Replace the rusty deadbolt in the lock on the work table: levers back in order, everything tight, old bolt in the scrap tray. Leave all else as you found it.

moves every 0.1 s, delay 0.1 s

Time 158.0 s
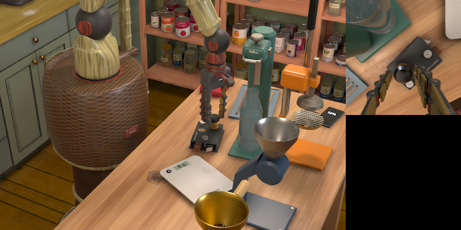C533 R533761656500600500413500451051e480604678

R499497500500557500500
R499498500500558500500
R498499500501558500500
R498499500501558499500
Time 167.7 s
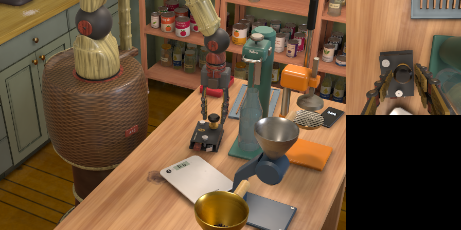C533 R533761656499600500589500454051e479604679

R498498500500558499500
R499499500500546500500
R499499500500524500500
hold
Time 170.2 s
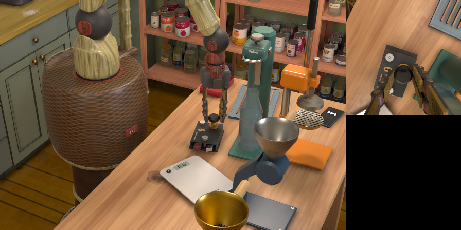C533 R533761656500600500595500532040e479604678

R499499500499442500500
R499499500500442501500
R499499500499442501500
R499499500499441500500
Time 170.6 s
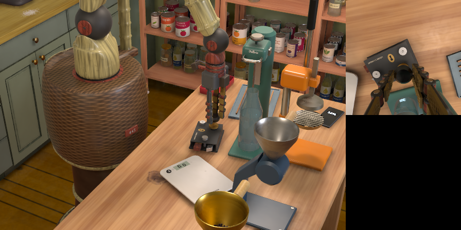C533 R533761656500600501542499591040e479604678

R498499500499441500500
R498499500499442500500
R498499500500442500500
R498499500500442500500
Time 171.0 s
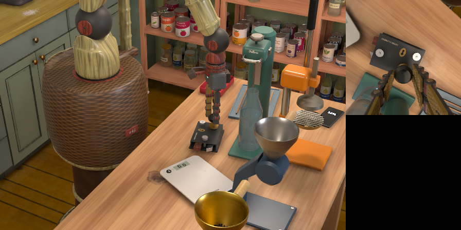C533 R533760656500600500461500592040e479604678

R498498500499442500500
R499498500499442500500
R499497500499442500500
R499497500500442500500
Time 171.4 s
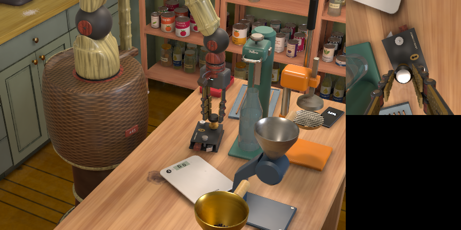C533 R533760656500600500406500535040e479604679

R499497500500442500500
R499497500500442500500
R499497500500454500500
R499497500500476500500
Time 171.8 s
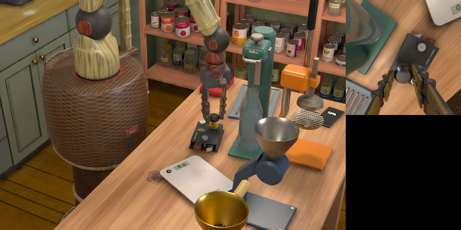C533 R533760656500600500410500456040e479604679

R498497500500493500500
R498498500
hold
R499494500
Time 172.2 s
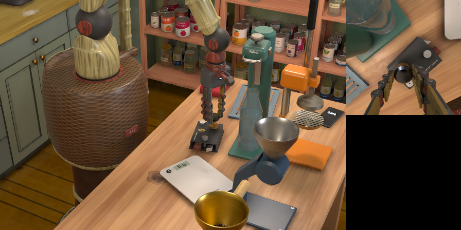C533 R533760656499600500416500445040e479604679

R499485500
R499478508500505499500
R498477521500515499500
R499483537500526500500
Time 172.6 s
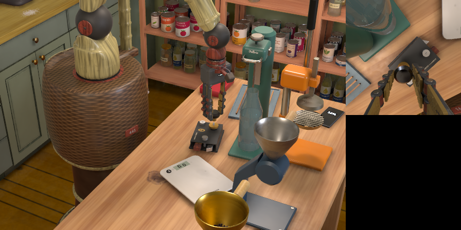C533 R533754658500600500414500450040e474600682

R500491549501535500500
R501504553501542500500
R500518549501547500500
R499529537502548500500
